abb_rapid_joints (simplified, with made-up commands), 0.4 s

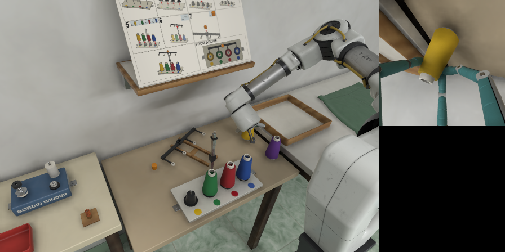R joints 101 26 -129 105 -132 88 -133, 587 -255 92, 53 -55 -64, 72 70 0, 24, tips 0 -45 198, 4 4 198, -4 3 198. Torso joints 346. Camera -61 409 787, 68 -38 -63, -48 -88 2
MoveAbsJ [100.7,26.5,-129.2,105.4,-132.3,87.6,-132.6], v10, fine, tool0;
g_MoveTo 23.8;
Set_thumb [0.0,-44.7,198.5];
Set_index [4.0,3.9,198.4];
Set_middle [-3.5,3.1,197.8];
Set_torso [346.1];

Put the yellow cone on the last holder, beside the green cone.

MoveAbsJ [101.1,24.6,-121.4,108.2,-118.1,102.2,-116.5], v200, fine, tool0;
g_MoveTo 32.6;
Set_thumb [0.0,-23.7,194.8];
Set_index [-19.7,-11.5,185.6];
Set_middle [19.9,-11.3,185.8];
